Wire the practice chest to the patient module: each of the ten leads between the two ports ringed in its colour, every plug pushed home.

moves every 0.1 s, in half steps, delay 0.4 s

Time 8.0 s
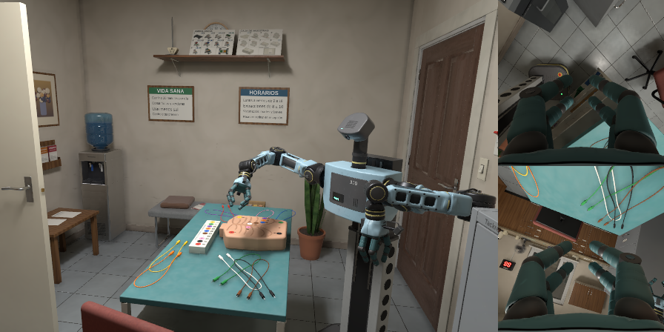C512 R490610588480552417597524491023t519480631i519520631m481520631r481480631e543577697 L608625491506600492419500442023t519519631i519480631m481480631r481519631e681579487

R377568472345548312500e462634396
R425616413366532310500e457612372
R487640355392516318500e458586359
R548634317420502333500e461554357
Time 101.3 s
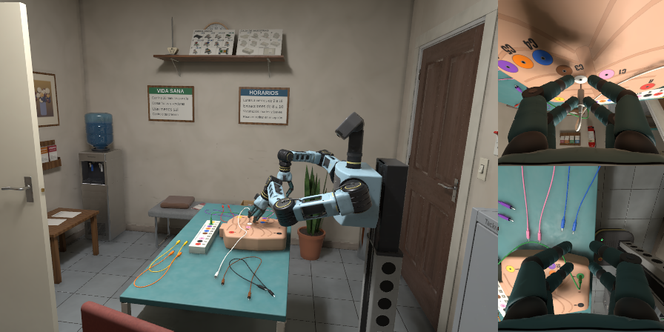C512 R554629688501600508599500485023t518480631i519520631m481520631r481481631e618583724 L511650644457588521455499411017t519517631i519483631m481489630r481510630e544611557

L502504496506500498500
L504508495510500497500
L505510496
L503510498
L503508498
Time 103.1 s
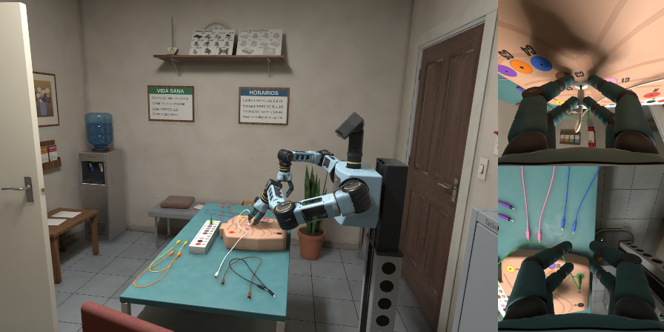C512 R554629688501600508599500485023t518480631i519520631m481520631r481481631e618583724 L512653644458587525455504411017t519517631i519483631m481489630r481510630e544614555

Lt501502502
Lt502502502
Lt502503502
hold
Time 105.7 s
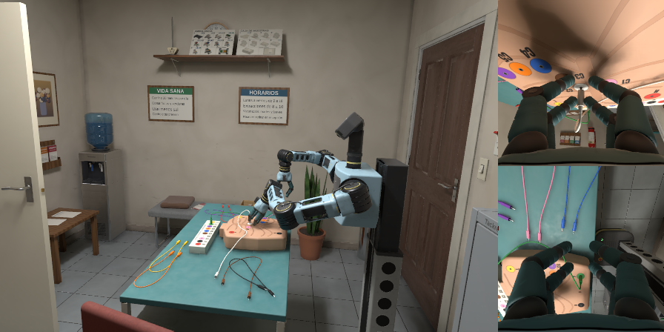C512 R554629688501600508599500485023t518480631i519520631m481520631r481481631e618584724 L512654644458588524455503411019t518518629i519484630m481487630r481513631e544614555

L499482498492500483500
L499484498i500499500m500496500r500504500
L502492499498500494500t500502501i500498500m500494500r500506500
Lt501503502i500498501m500494501
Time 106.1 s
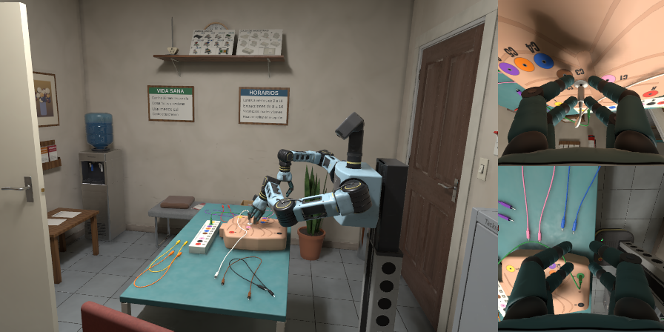C512 R554629688501600508599500485023t518480631i519520631m481520631r481481631e618583724 L512651644466592520455503411017t518517629i519483630m481487630r481513631e544612558

L503498498500500500500r500504501
Lt500502501
Lt500498500i500502500m500504500r500495500
Lt500498500m500514497r500485497
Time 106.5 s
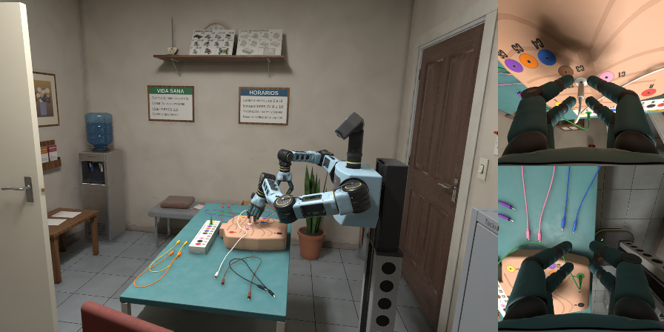C512 R554629688501600508599500485023t518480631i519520631m481520631r481481631e618583724 L511649644472594518456504410018t518517630i519482630m481484630r481516631e545609561

Lm500515497r500485497
hold
Lm500508498r500493498
Lm500511496r500491496
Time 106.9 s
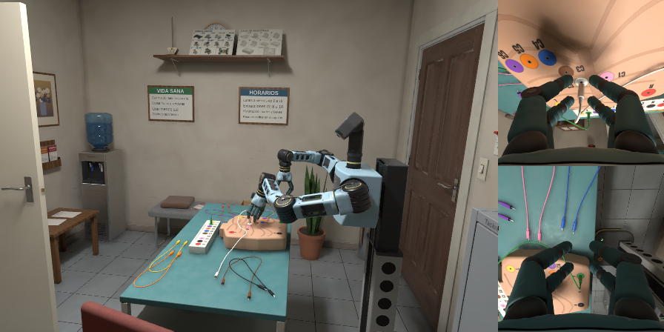C512 R554629688501600508599500485023t518480631i519520631m481520631r481481631e618583724 L512649644472594518456503410020t518518631i519482631m481483631r481517631e545609561

Lm500514494r500487494
Lm500516492r500484492
Lm500509496r500491496
Lm500504498r500496498
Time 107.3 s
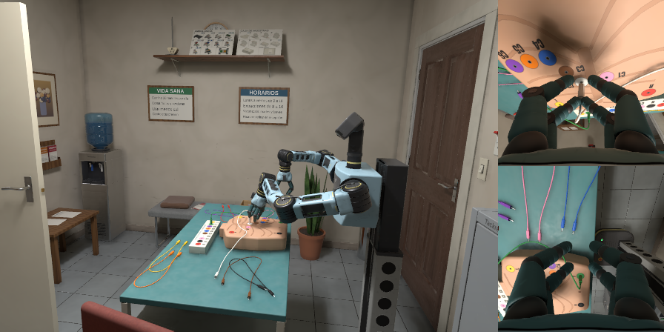C512 R554629688501600508599500485023t518480631i519520631m481520631r481481631e618583724 L512649644472594518456503410018t519517631i519483631m481493630r481507630e545609561

Lm500503499r500497499
Lm500502499r500498499
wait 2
L499500498
hold
L499504498m500503498
L499510498m500505497
L498514497m500506496
L498518497m500508495r500497498
L496520498m500509495r500496498
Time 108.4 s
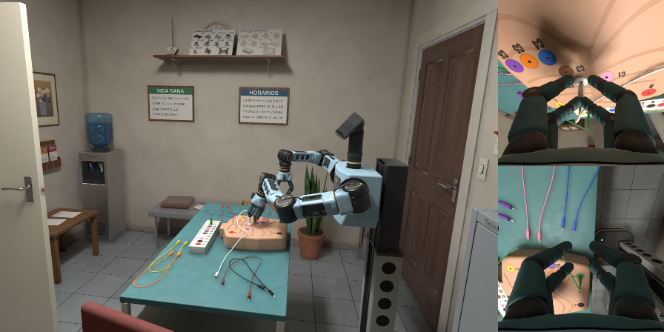C512 R554629688501600508599500485023t518480631i519520631m481520631r481481631e618583724 L512649644472594518456503411018t519517631i519483631m481495629r481505629e545609561

L496524498m500510496r500494497
L496526498m500510498r500490496
L495530496m500509499r500486495
Lm500509500r500486496
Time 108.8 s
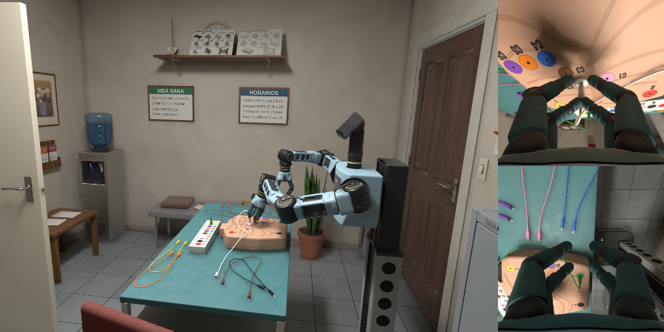C512 R555629688501600508599500485023t518480631i519520631m481520631r481481631e618583724 L512650645471594518455504411018t519517631i519483631m481496627r481507629e545610561

Lm500509500
L493528498m500510499r500487496
hold
hold
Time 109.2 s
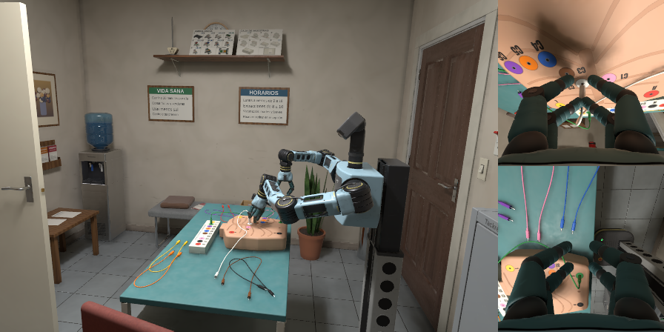C512 R555629687501600508599500485023t518480631i519520631m481520631r481481631e618583724 L512650645470593519455504411018t519517631i519483631m481496628r481507629e545610561

L496516498498500497500
L498504497499500498500
L499502498500500500500
L499502498m500501497r500496497
Lm500498498r500494495
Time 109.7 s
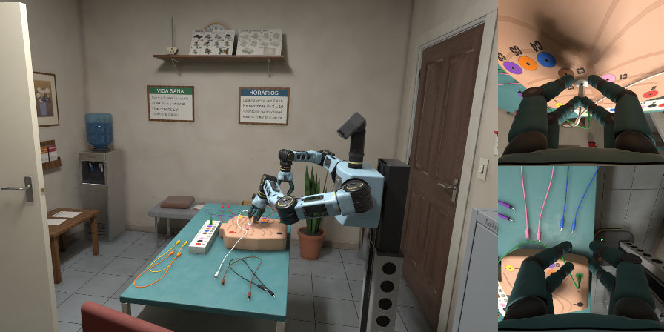C512 R555629687501600508599500485023t518480631i519520631m481520631r481481631e618583724 L512650645469593519455504411018t519517631i519483631m481495631r481506629e545610560

Lm500495498
Lm500497498r500492494
Lm500500498r500493496
Lm500501500r500499500
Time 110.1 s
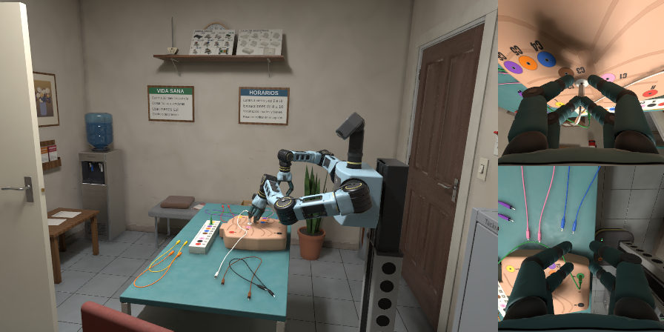C512 R554629688501600508599500485023t518480631i519520631m481520631r481481631e618584724 L512650644468593520455504411018t519517631i519483631m481495632r481506630e544610560

Lt500501500i500499500m500501501r500503502
L502498499t500504500i500496500m500499501r500505502
L500498500499500498500m500496501r500506501
L497496500496500491500t500502500i500498500
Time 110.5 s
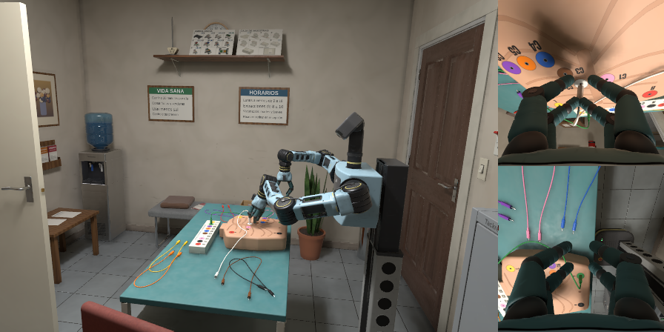C512 R554629688501600508599500485023t518480631i519520631m481520631r481481631e618583724 L512650644469593519455504411018t519517631i519483631m481491629r481504627e545610560

L496494501492500483500r500504501
L496492501489500478500i500501500r500502500
L496492501489500478500
L500494500492500483500m500494500r500507501
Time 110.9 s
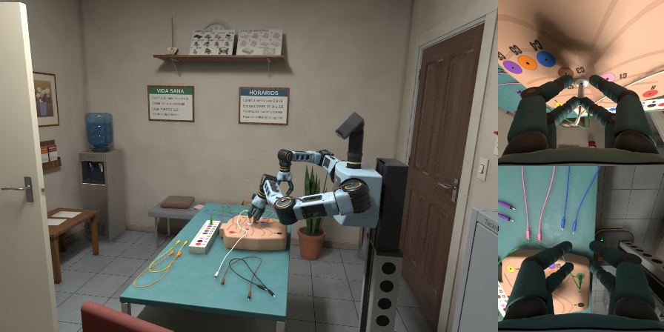C512 R554629688501600508599500485023t518480631i519520631m481520631r481481631e618583724 L512650645469593519455504411023t519520631i519480631m481491630r481507629e544610560

Lm500493501r500508502
hold
Lr500505501
Lr500503501
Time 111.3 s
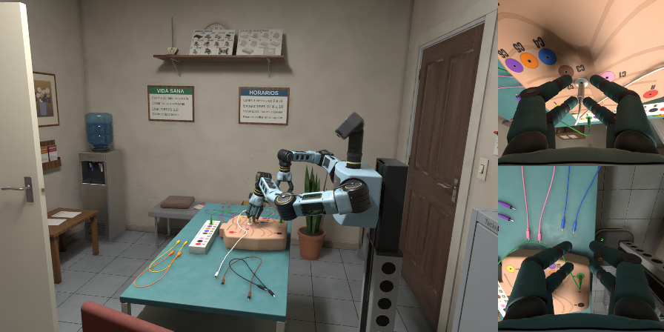C512 R554629688501600508599500485023t518480631i519520631m481520631r481481631e618583724 L511649645478597514456504410024t519520631i519480631m481488630r481511629e546607565

Lm500499500
Lm500499500
hold
hold
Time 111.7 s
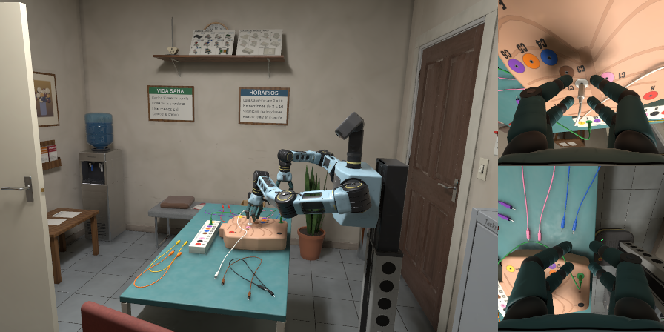C512 R554629688501600508599500485023t518480631i519520631m481520631r481481631e618583724 L511649645484598512456504410023t519520631i519481631m481481631r481518631e546606567

hold
Lt500497500i500503500m500514497r500485497
hold
Lm500514497r500485497
L503500498i500501500m500509498
Lm500513496r500489496
Lm500514496r500484494
Lm500515495r500483493
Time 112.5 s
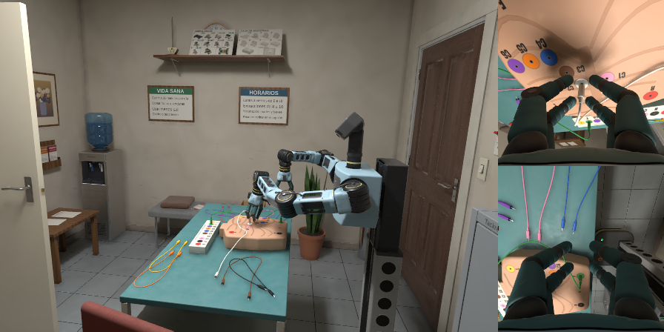C512 R554629688501600508599500485023t518480631i519520631m481520631r481481631e618583724 L511649645484598512456504410021t519519631i519482631m481485630r481514630e546606567

Lm500517493r500482491
L500502497m500519490r500481490
hold
hold
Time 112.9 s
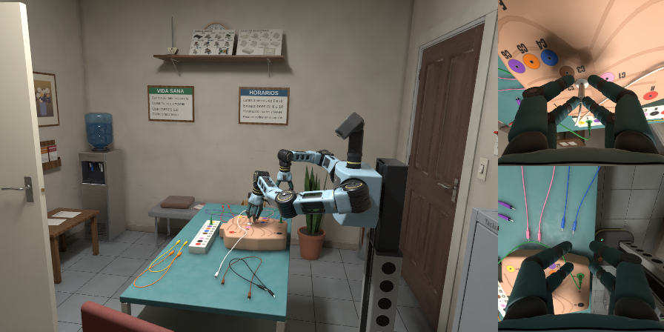C512 R554629688501600508599500485023t518480631i519520631m481520631r481481631e618583724 L511649645484598512456504410018t519517631i519483631m481491630r481509630e546606567

hold
L504502495
hold
L504508495
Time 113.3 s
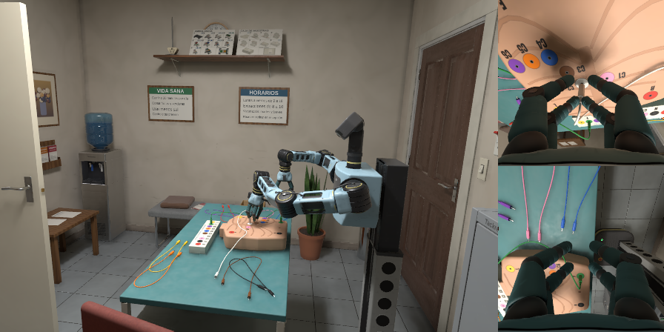C512 R554629688501600508599500485023t518480631i519520631m481520631r481481631e618583724 L511649645484598512456504410018t519517631i519483631m481491631r481508630e546606567

L502512496
L500518497
L499522496
L499524496
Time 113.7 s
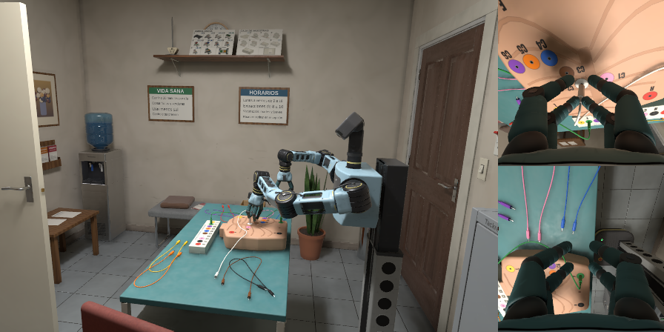C512 R554629688501600508599500485023t518480631i519520631m481520631r481481631e618583724 L511649645484598512456504410018t519517631i519483631m481491631r481508630e546606567

L498522497
Lm500511495r500492496
L499520498m500516492r500488494
Lm500519490r500485492
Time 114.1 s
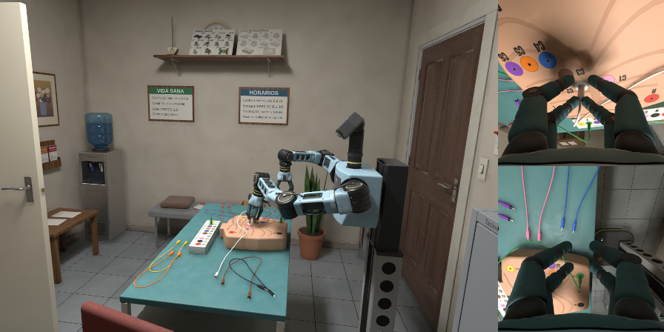C512 R555629688501600508599500485023t518480631i519520631m481520631r481481631e618583724 L511651645483598512456504410018t519517631i519483631m481491631r481508630e546607566

Lr500483491
Lm500519490r500483492
Lm500518490r500484493
hold
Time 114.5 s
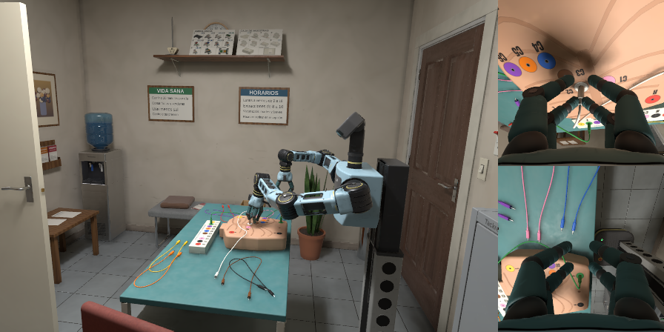C512 R555629688501600508599500485023t518480631i519520631m481520631r481481631e618583724 L511651645483598513456504410018t519517631i519483631m481491630r481508629e546607566

R499500498500502500500 L499516496t500503500i500497500m500488502r500513503
R493498498500510503500 L500508497499500498500m500486502r500516503
R488496494496520505500 L500502497500500500500m500485503r500518503
R484494492493536510500 L502494499r500511502
R486492488490548513500 L506488495m500498501r500502500
R485492486488562517500 L512476493m500502500r500497500
R481494484483572518500 L516460491
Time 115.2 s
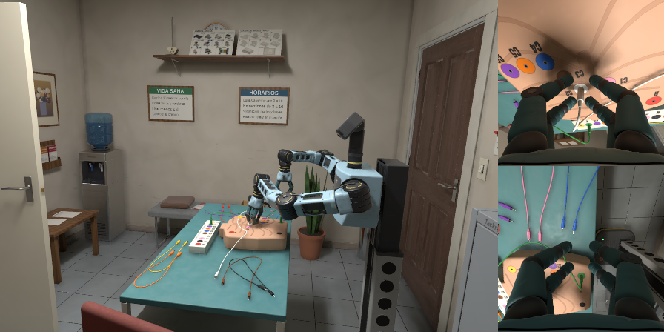C512 R554629688501600508598501482023t518480631i519520631m481520631r481481631e618583724 L511653645483598513456504410022t519519631i519481631m481483630r481517631e546608566

R480496483480578517500 L520436487497506500500
R478496481476580515500 L524416479496512501500m500502500
R477496480475580514500 L524404455493520500500
R476496478472578513500 L521404424490528500500
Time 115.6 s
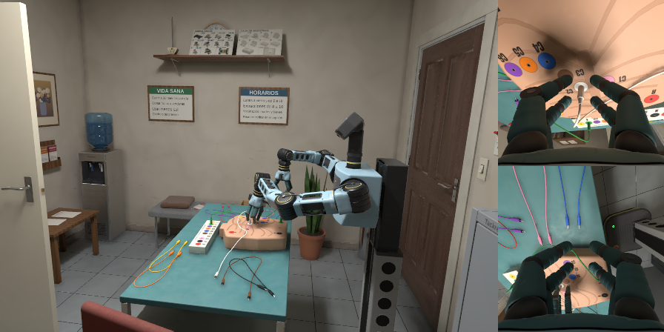C512 R551628686495600503590506458023t518480631i519520631m481520631r481481631e618584724 L511651644482598513456504410024t519520631i519480631m481477632r481523631e546607565

R476494478473576510500 L519428391488534497500e469460411
R474494479472570509500 L518456367485540496500e469448378
R474494479475560506500 L520480350485544496500e478442360
R476494481476552505500 L521490344484546495500e492448356
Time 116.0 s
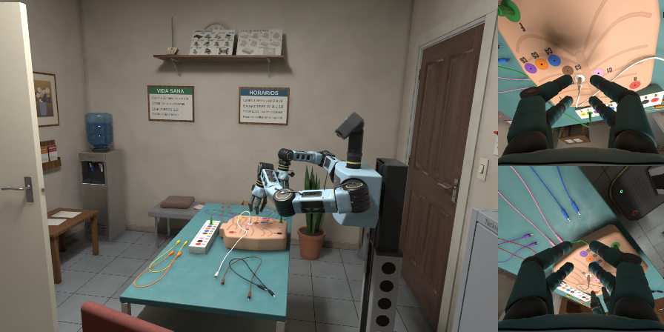C512 R546627683484598493554503416023t518480631i519520631m481520631r481481631e620585724 L515636640483598512449501414024t519520631i519480631m481480631r481520631e543603562

R479494486482540503500 L521496344482548493500e507466362
R483496490486530501500 L520498343482550493500e519476368
R488496494491518502500 L518496344482552493500e533478373
R496498495 L518496344483552490500e544482378
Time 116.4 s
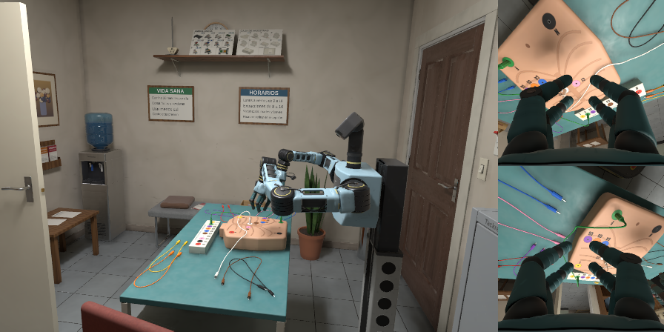C512 R541627680475596487519491402023t518480631i519520631m481520631r481481631e621585724 L518628620485599508432496427024t519520631i519480631m481480631r481520631e538595543

L518498344483552490500
L520498346484552489500
L520498346486550491500
L520498346487548490500
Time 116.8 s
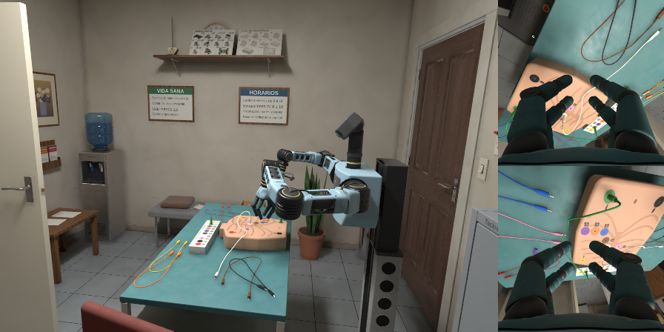C512 R537626678471594483498482402023t518480631i519520631m481520631r481481631e620585724 L521627589489599502411492455024t519520631i519480631m481480631r481520631e541590518

L520498353488544491500
L517498362490538493500
L516498381491530492500
L515498399492524493500
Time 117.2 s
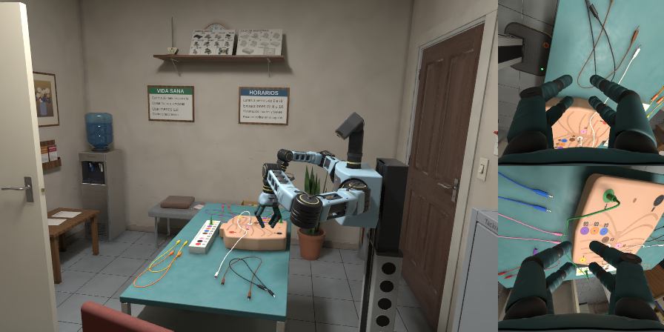C512 R537626677470594483498481402023t518480631i519520631m481520631r481481631e620585724 L525627562494600496401494485024t519520631i519480631m481480631r481520631e552589497

L513500420494518495500
L510500440496512498500
L505500464
hold
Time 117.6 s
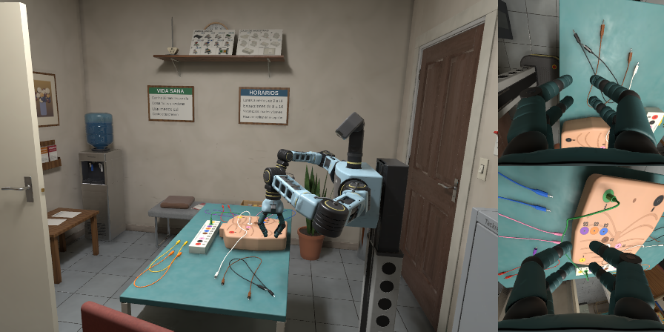C512 R537626677470594483498482402023t518480631i519520631m481520631r481481631e620585724 L527626539497600492400498507024t519520631i519480631m481480631r481520631e568589482

L502498496499502498500
hold
hold
hold
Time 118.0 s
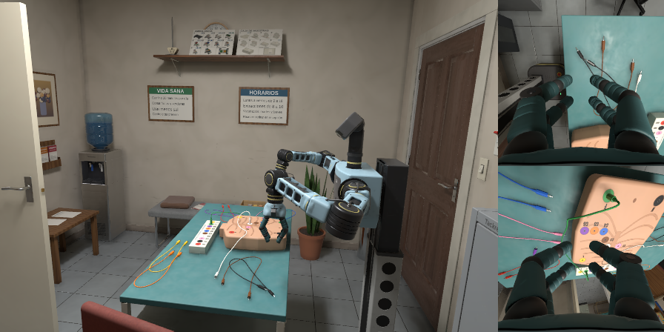C512 R537626677470594483498482402023t518480631i519520631m481520631r481481631e620585724 L529627529498600491401500514024t519520631i519480631m481480631r481520631e577589477

B499499506
B498496516
B497492529
B496489540
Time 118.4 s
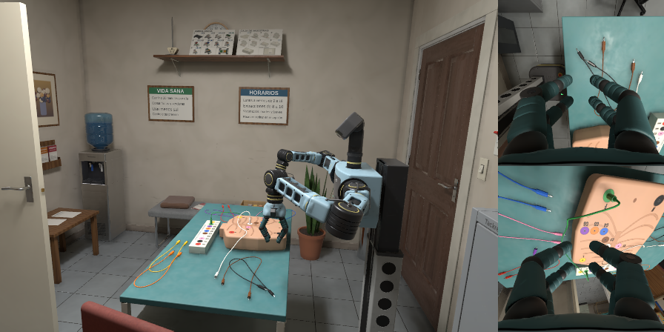C512 R537626677470594483498482402023t518480631i519520631m481520631r481481631e620585724 L529626529499600490401501515024t519520631i519480631m481480631r481520631e577589477

B495487550
B494485558
B494483566
B493482572
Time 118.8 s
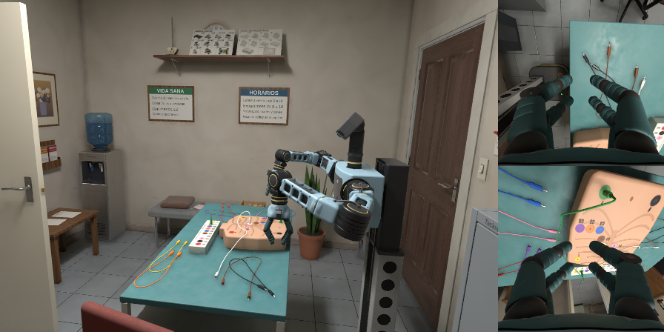C512 R535626674471594482502482402023t518480631i519520631m481520631r481481631e615585725 L533627525500600490401501511024t519520631i519480631m481480631r481520631e583589476

B493480576
B493479579
B493479580
B493480578
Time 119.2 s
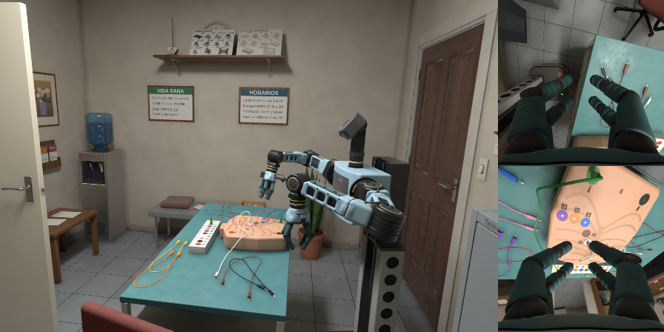C512 R524626661475594477521482404023t518480631i519520631m481520631r481481631e596585726 L551626514501600490400501491024t519520631i519480631m481480631r481520631e607589475

B493481575
B493482570
B494484564
B495486556
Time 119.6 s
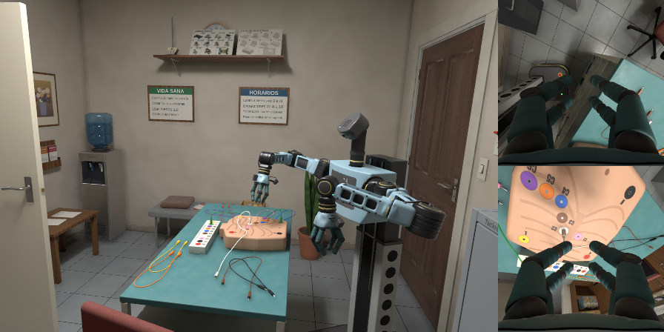C512 R516626642481594471543482412023t518480631i519520631m481520631r481481631e571585722 L576626506504600491405500468024t519520631i519480631m481480631r481520631e639589481

B496488546
B496491535
B497494524
R503498500 B498497513
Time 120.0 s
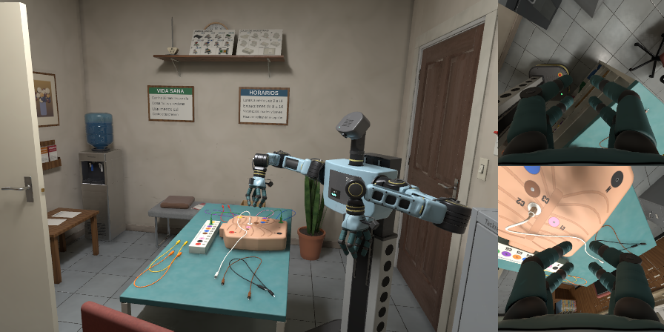C512 R513626627487594469558482421023t518480631i519520631m481520631r481481631e549585714 L596626504505600492412500452024t519520631i519480631m481480631r481520631e666589492

hold
hold
R502500499500502500500
R499504496496508498500
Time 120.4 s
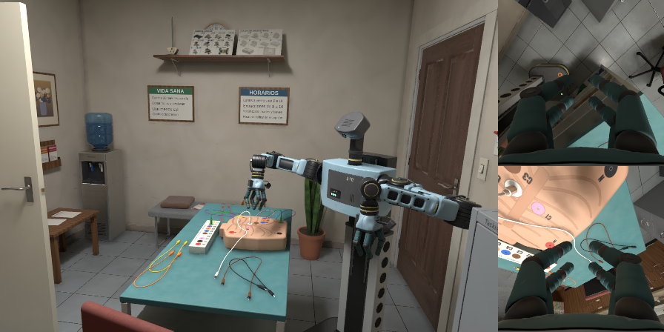C512 R512626616491594467567482428023t518480631i519520631m481520631r481481631e539585707 L609626504506600492419500442024t519520631i519480631m481480631r481520631e680589500

R497508490492518493500
R494514482487532490500
R490518477484544485500
R490520473479554478500
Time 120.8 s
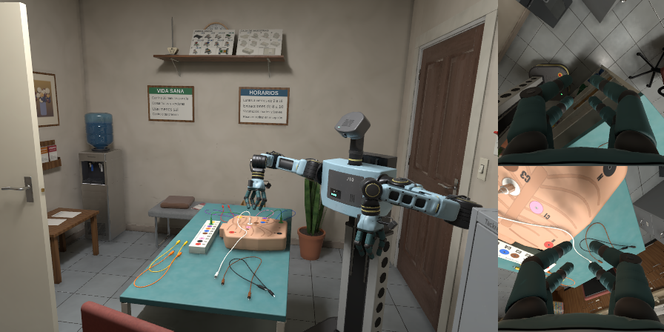C512 R512626616491594467567482428023t518480631i519520631m481520631r481481631e538585707 L610626504506600492419501442024t519520631i519480631m481480631r481520631e681589501

R490520470472562473500
R487520470471562472500
R487518472474560472500
R488516474477552472500
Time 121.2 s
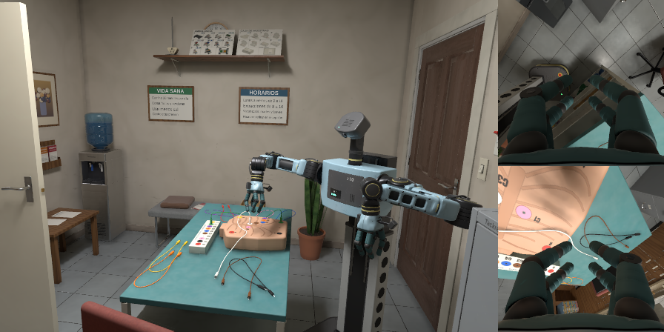C512 R511628613490592463553473419023t518480631i519520631m481520631r481481631e537585706 L610626504506600492419501442024t519520631i519480631m481480631r481520631e681589501

R489514476479544476500
R490512480483534480500
R491510484488526487500
R494506492494514492500
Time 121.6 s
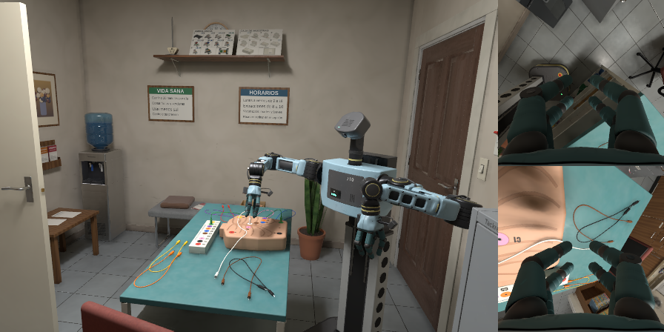C512 R508632606489587451510452413023t518480631i519520631m481520631r481481631e537587706 L610626504506600492419501442024t519520631i519480631m481480631r481520631e681589501

R498502497498506497500
hold
hold
hold
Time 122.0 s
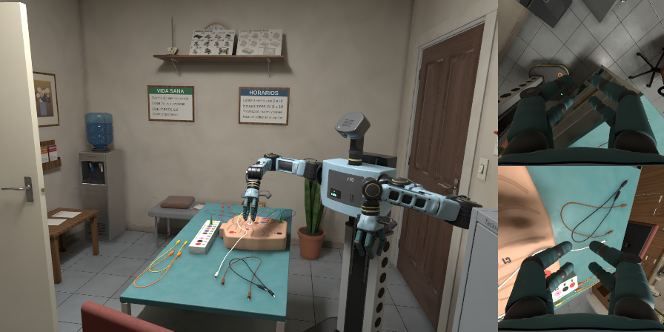C512 R506634603489583446486444418023t518480631i519520631m481520631r481481631e536587705 L610626504506600492419501442024t519520631i519480631m481480631r481520631e681589501

hold
R503498500
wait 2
R503498500 B504502501
B513510502
B525519503
B531523504
B529520504
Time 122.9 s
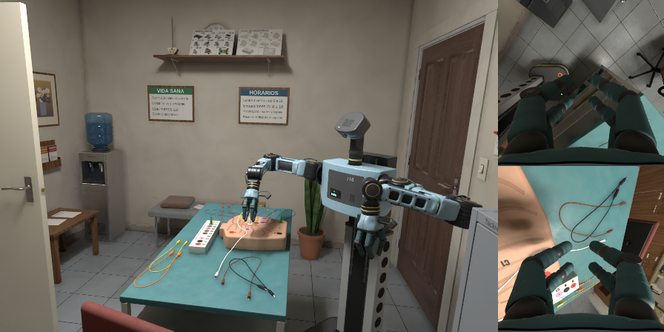C512 R506635602489583445484444418023t518480631i519520631m481520631r481481631e536587705 L610626504506600492419501442024t519520631i519480631m481480631r481520631e681589501

B517512502
hold
hold
hold
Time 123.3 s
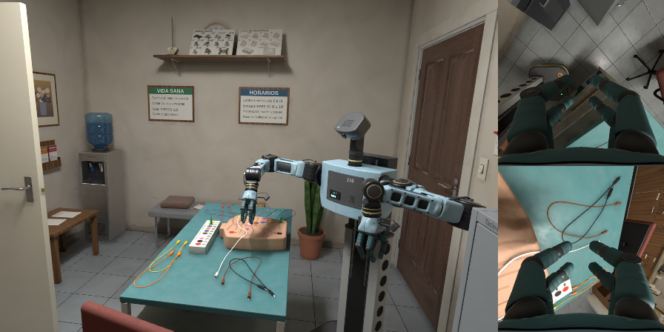C512 R503634591489583445485444419023t518480631i519520631m481520631r481481631e532587693 L608626494506599492419500441024t519520631i519480631m481480631r481520631e678589491

hold
hold
hold
hold
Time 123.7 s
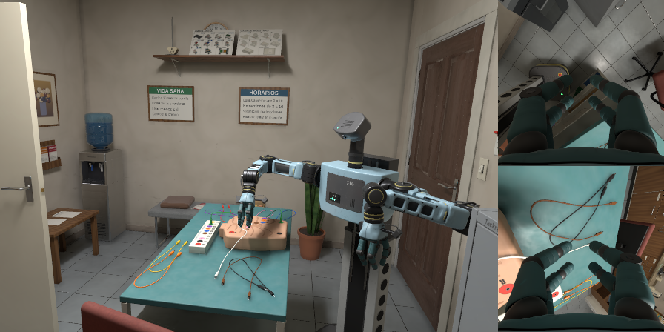C512 R501634585489583445486444418023t518480631i519520631m481520631r481481631e531587689 L607626489506600492420500441024t519520631i519480631m481480631r481520631e677588486

hold
hold
hold
hold
